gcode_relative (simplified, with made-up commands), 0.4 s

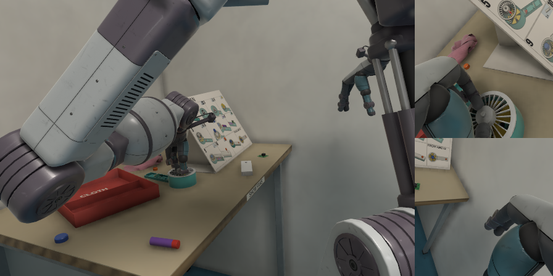R 495 -340 188, 0 0 -100, 100 0 0, 119, tips 21 -14 152, 30 130 154, 6 130 155. L 544 284 39, 2 0 -100, -97 -26 -1, 11, tips 24 -35 133, 26 -79 134, 9 -55 81. Base. Camera -432 378 358, 96 -20 -21, -22 -97 -8

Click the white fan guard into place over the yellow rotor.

T2 G91 G1 X-0.3 Y0.0 Z-12.5 A0.0 B0.2 C0.1 S0.0
T2 M100 (thumb) 0.0 -2.7 -1.5
T2 M100 (index) 0.3 2.0 -0.8
T2 M100 (middle) 0.0 -0.5 -1.1
